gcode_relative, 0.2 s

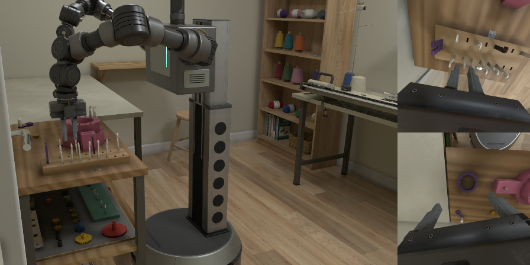R 458 -328 220, 0 0 -100, -24 97 0, 110. L 577 280 120, 0 0 -100, -100 4 0, 20. Base. Camera 807 1631 531, -45 -85 -29, -88 47 2

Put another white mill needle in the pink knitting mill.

T2 G91 G1 X1.0 Y2.1 Z-22.2 A0.1 B0.0 C0.4 S20.0
